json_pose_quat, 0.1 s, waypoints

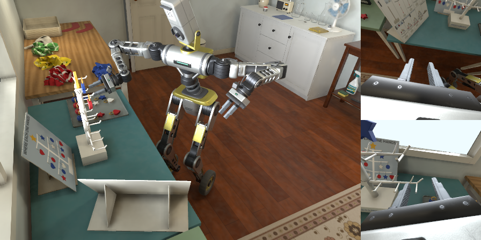R 437 -404 259, 81 -52 -25, -44 -84 33, 56. L 321 364 317, 59 -37 -72, -58 -81 -5, 36. Base. Camera 1339 730 1026, -70 -42 -58, -53 85 2
{"right": {"position": [0.437, -0.404, 0.259], "rotation": [0.272, 0.787, -0.087, 0.547], "gripper": 0.056}, "left": {"position": [0.321, 0.364, 0.317], "rotation": [0.093, 0.880, -0.291, 0.365], "gripper": 0.036}, "base": [0.000, 0.000, 0.000]}

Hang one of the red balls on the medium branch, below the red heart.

{"right": {"position": [0.404, -0.483, 0.178], "rotation": [0.211, 0.819, -0.142, 0.514]}, "left": {"rotation": [0.092, 0.880, -0.291, 0.365]}}
